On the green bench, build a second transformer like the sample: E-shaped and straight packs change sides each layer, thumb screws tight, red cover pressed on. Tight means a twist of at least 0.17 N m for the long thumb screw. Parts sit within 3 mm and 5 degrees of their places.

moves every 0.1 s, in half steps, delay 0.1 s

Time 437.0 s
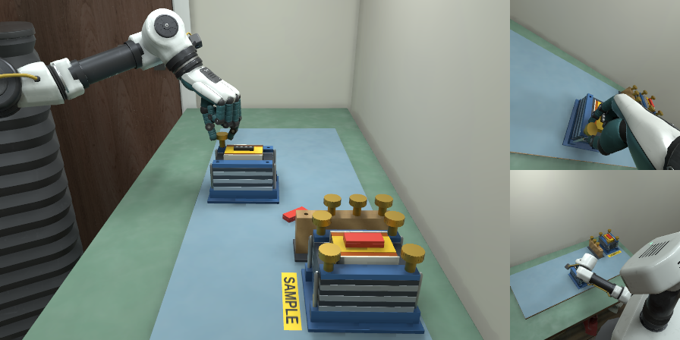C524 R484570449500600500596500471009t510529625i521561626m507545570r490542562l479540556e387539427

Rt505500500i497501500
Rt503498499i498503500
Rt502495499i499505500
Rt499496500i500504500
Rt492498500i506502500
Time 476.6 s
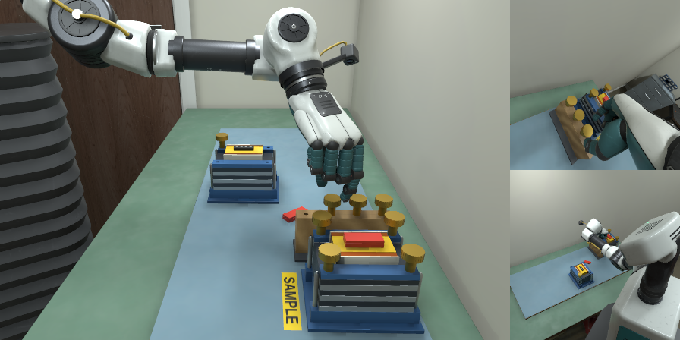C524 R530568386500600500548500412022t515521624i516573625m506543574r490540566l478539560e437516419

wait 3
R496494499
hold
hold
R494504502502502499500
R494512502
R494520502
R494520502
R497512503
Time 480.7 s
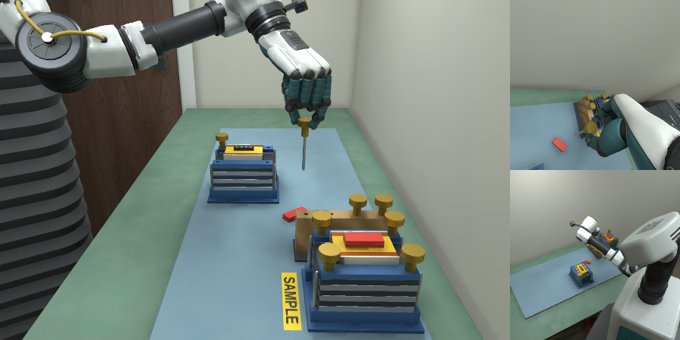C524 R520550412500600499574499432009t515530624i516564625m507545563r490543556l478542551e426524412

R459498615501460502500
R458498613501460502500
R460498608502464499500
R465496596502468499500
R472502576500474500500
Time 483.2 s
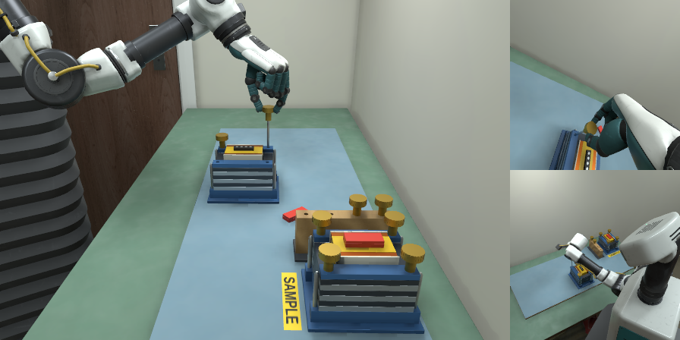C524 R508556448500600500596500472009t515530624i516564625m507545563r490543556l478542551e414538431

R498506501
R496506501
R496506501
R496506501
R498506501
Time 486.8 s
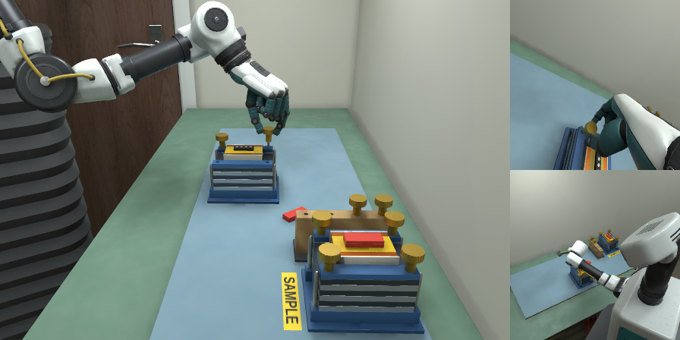C524 R508567448500600500596500472009t515530624i516564625m507545563r490543556l478542551e410539430

hold
hold
Rt502513497
R498500501
R498502501
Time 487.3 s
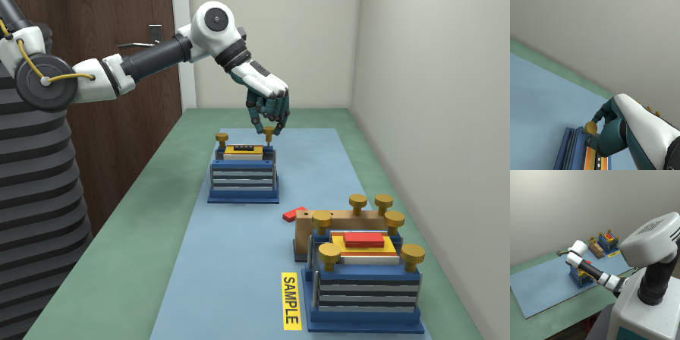C524 R508567448500600500596500472009t515530624i516564625m507545563r490543556l478542551e410539431

R496504501
hold
hold
hold
R501500502
hold
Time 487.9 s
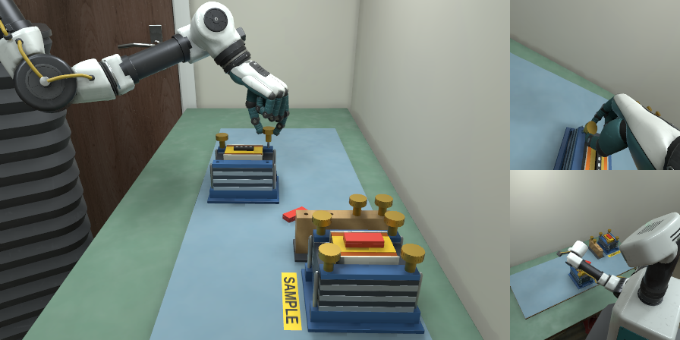C524 R508567448500600500596500472009t516530624i516564625m507545563r490543556l478542551e410539430

R500500500
R497498499
hold
R496498499
R494496502
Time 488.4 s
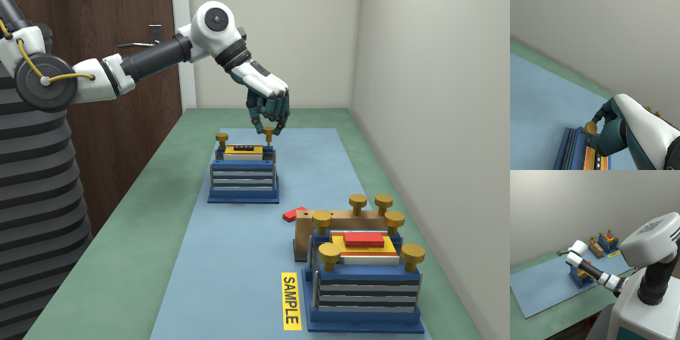C524 R508567448500600500596500472009t516530624i516564625m507545563r490543556l478542551e410539430

R496498501
R499500503
R499502503
R499504503
hold
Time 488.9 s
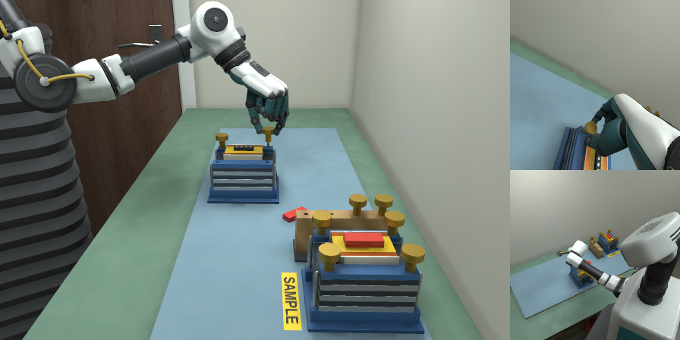C524 R508567448500600500596500472009t516530624i516564625m507545563r490543556l478542551e410539430

R498502501
R498500501
R497500503
R499500504
R500498506
R501498504
R501498502
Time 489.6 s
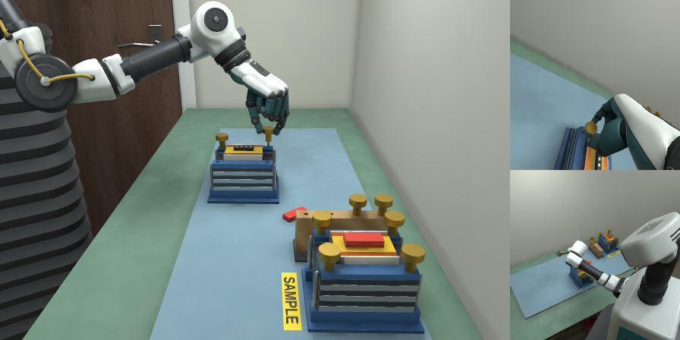C524 R508567448500600500596500472009t516530624i516564625m507545563r490543556l478542551e410539431

R502496499
hold
R499500498
R497502499
hold
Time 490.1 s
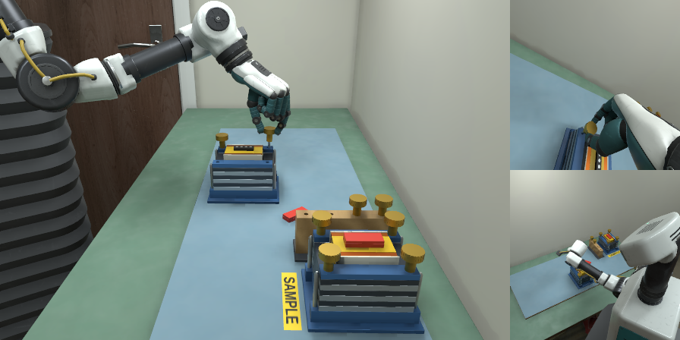C524 R508567448500600500596500472009t516530624i516564625m507545563r490543556l478542551e411539431

R497502503
hold
R498500501
R499500498
hold
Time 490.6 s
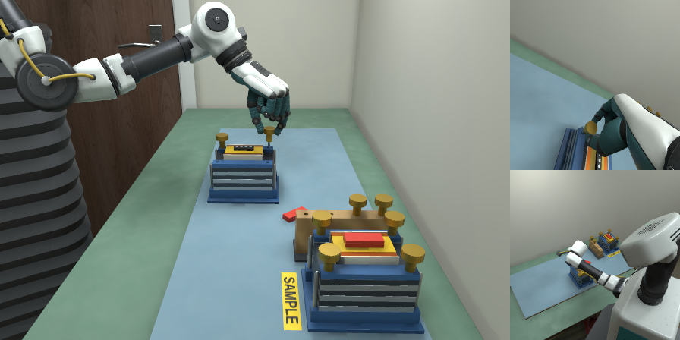C524 R508567448500600500596500472009t516530624i516564625m507545563r490543556l478542551e410539431

R499498498
R497498499
R496498499
R494496500
R494496502
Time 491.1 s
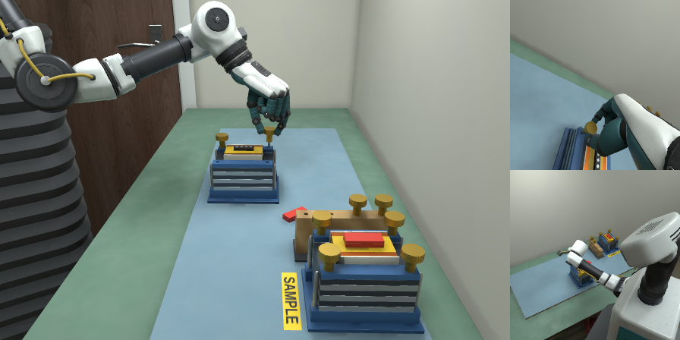C524 R508567448500600500596500472009t516530624i516564625m507545563r490543556l478542551e410539430

R499500503
R499502503
hold
R498504501
hold
R496502501
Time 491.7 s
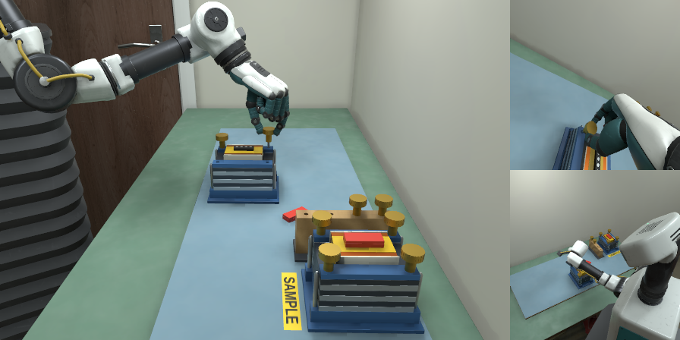C524 R508567448500600500596500472009t516530624i516564625m507545563r490543556l478542551e410539430

R496500501
hold
R498502501
R499504503
hold
hold
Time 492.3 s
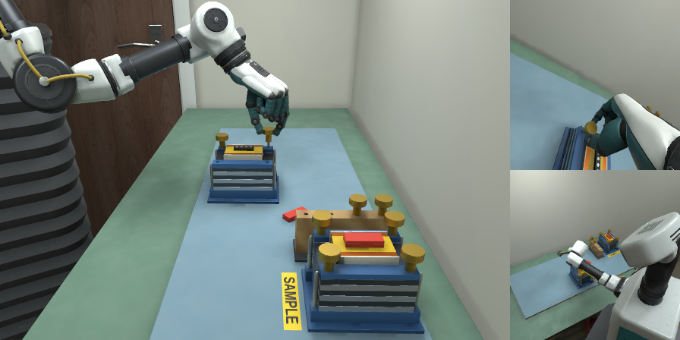C524 R508567448500600500596500472009t516530624i516564625m507545563r490543556l478542551e410539430

R494502502
R493502505
R496502506
R498498505
R499498504
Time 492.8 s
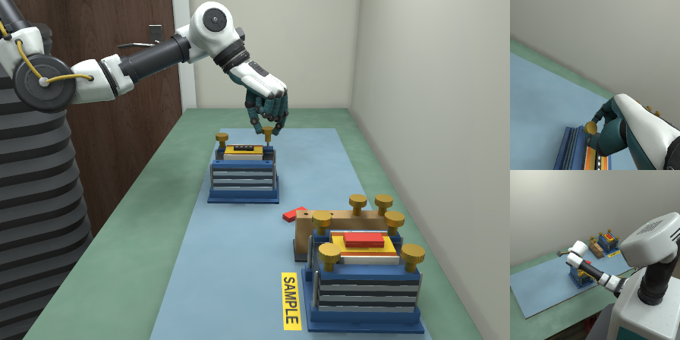C524 R507567448500600500596500472009t516530624i516564625m507545563r490543556l478542551e410540430

hold
R499498504
R501498504
R499500503
R498502501
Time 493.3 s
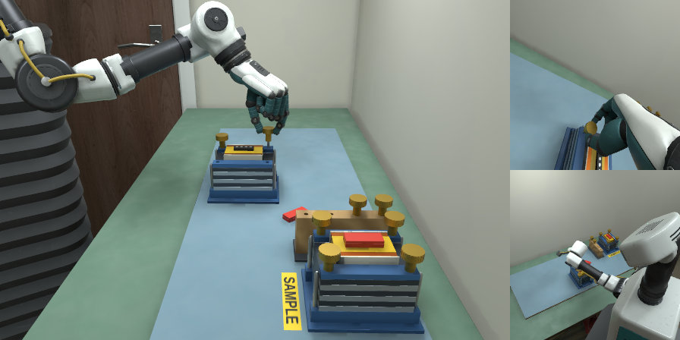C524 R508567449500600500596500472009t516530624i516564625m507545563r490543556l478542551e410540431

hold
R497504499
hold
R500500500
R503500501
R501500502
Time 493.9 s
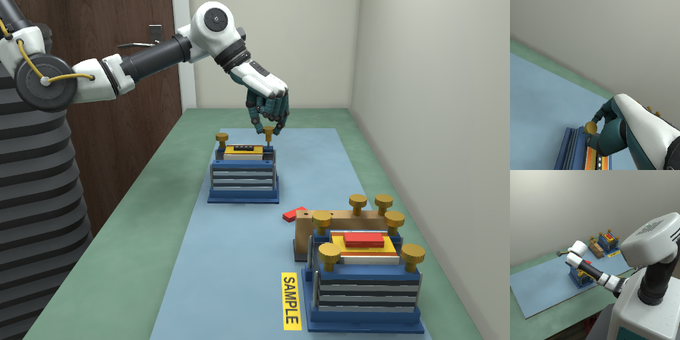C524 R508567448500600500596500472009t516530624i516563625m507545563r490543556l478542551e410540431

R500498500
R499498498
hold
R499496498
hold
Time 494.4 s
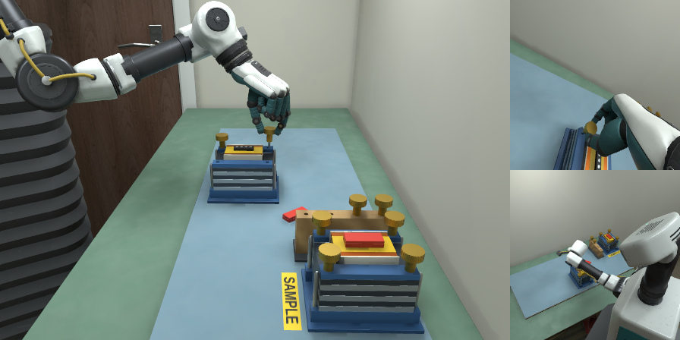C524 R508567448500600500596500472009t516530624i516563625m507545563r490543556l478542551e411539431

R498500501
R498502501
hold
R498504501
R499504503
R498502501
R497500499t500513496
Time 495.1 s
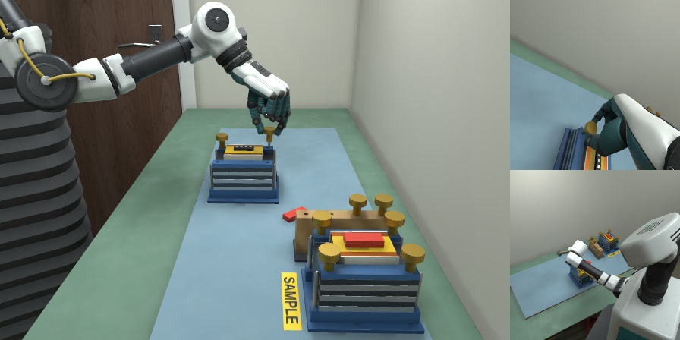C524 R508567448500600500596500472009t516530624i516563625m507545563r490543556l478542551e411539430

hold
R498502501
R499504503
hold
R496504501
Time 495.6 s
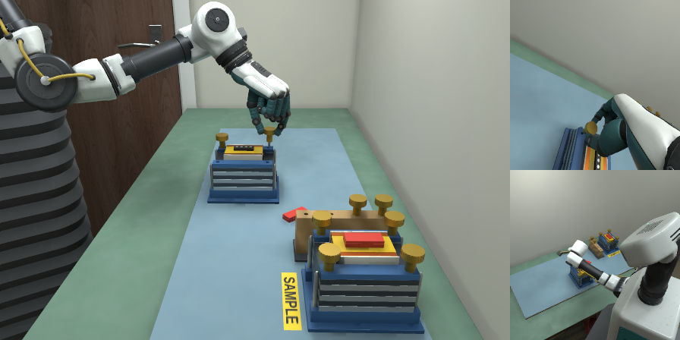C524 R508567448500600500596500472009t515530624i516563625m507545563r490543556l478542551e410539430

R496502501
hold
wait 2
R497504503
R497506503
R496506501
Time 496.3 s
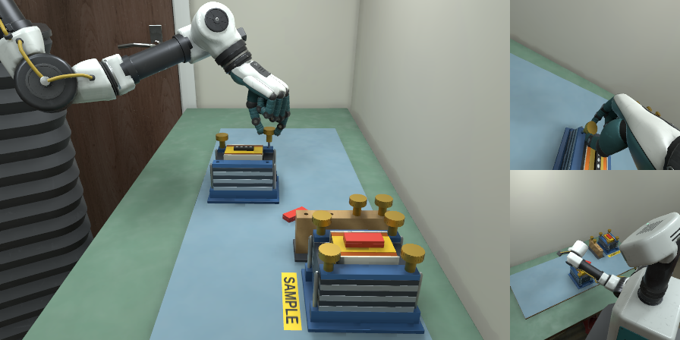C524 R508567448500600500596500472009t515530624i516564625m507545563r490543556l478542551e410539430

R494502502
hold
R497504503
hold
R499506503
hold
R497504503
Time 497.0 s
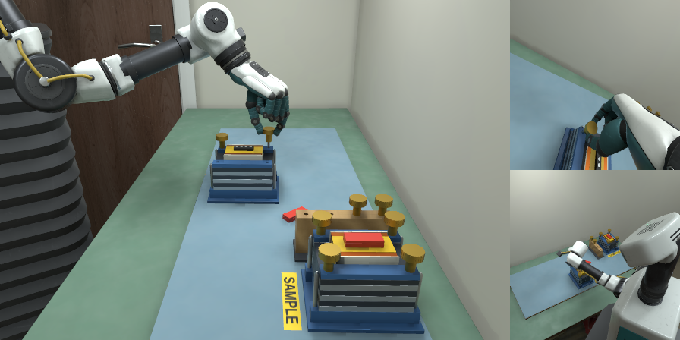C524 R508567448501600500596499472009t515530624i516564625m507545563r490543556l478542551e410539430

R497502503
R498502501
hold
R498504501
hold
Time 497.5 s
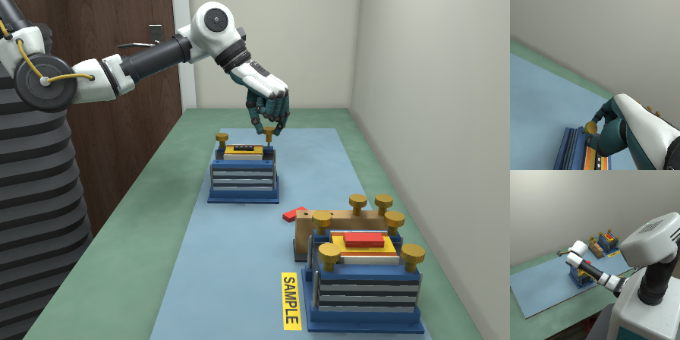C524 R508567448501600500596499472009t515530624i516564625m507545563r490543556l478542551e410539430

R497506503
R497504503t502513497
R498502501
R498502501
R498504501
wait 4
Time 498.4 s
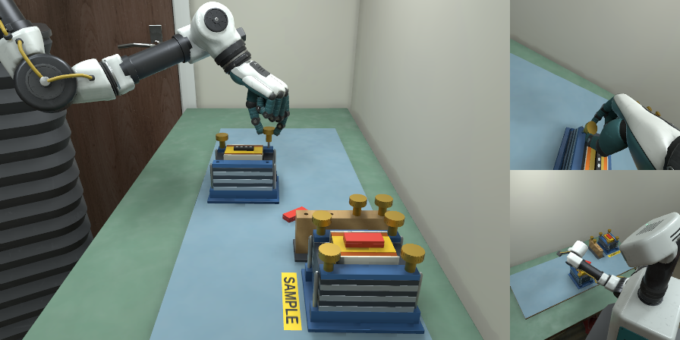C524 R508567448501600500596500472009t515530624i516563625m507545563r490543556l478542551e410539430

R499502503
hold
R497500503
R496498501
R498500501
R500498500
R498496501
R498498501
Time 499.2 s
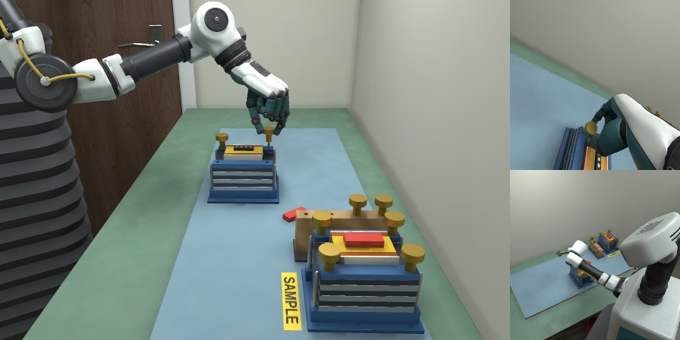C524 R508567448500600500596500472009t515530624i516563625m507545563r490543556l478542551e410539430

hold
R499496503
R498498501
R498500501
R498502501
R496504501
hold
R499504503
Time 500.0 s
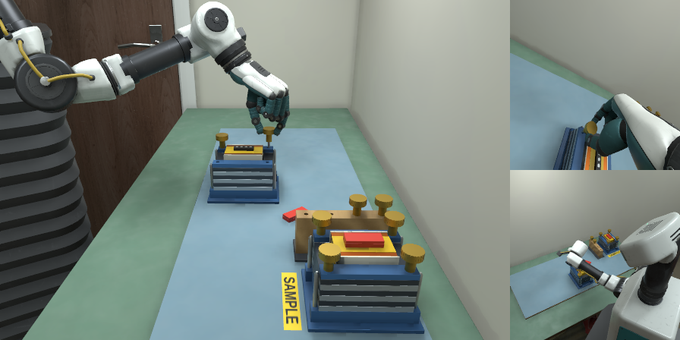C524 R508567448500600500596500472009t515530624i516563625m507545563r490543556l478542551e410539430

R499502503
R498500501
hold
R496498501
hold
hold
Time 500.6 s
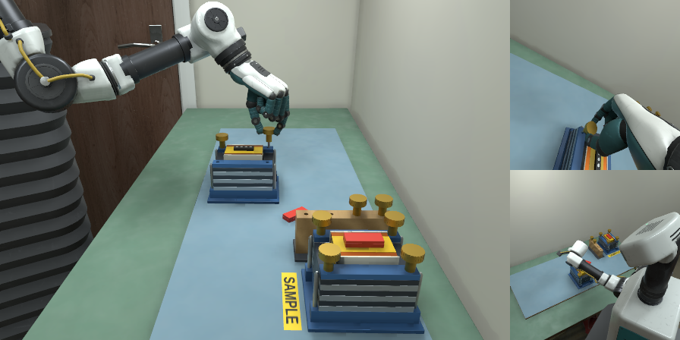C524 R508567448500600500596500472009t515530624i516563625m507545563r490543556l478542551e410539430

R497496503
R499496503
R499500503
R500502500
R498502501
